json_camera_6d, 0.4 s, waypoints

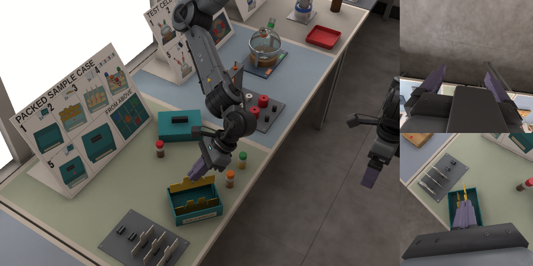R -16 118 1243, -57 68 46, -29 -69 66, 1. L 427 86 1090, -1 69 72, -54 60 -58, 94. Base. Camera 1112, 0 -69 -73
{"right": {"position": [-0.016, 0.118, 1.243], "rotation": [-0.766, -0.247, -0.594, -0.288, -0.694, 0.660], "gripper": 0.001}, "left": {"position": [0.427, 0.086, 1.090], "rotation": [0.840, 0.400, -0.365, -0.542, 0.604, -0.584], "gripper": 0.094}, "base": [0.000, 0.000, 0.000]}

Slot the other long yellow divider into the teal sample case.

{"right": {"position": [-0.015, 0.130, 1.255], "rotation": [-0.766, -0.244, -0.594, -0.290, -0.694, 0.659], "gripper": 0.000}, "left": {"position": [0.427, 0.086, 1.090], "rotation": [0.840, 0.401, -0.365, -0.542, 0.604, -0.584], "gripper": 0.094}, "base": [0.000, 0.000, 0.000]}
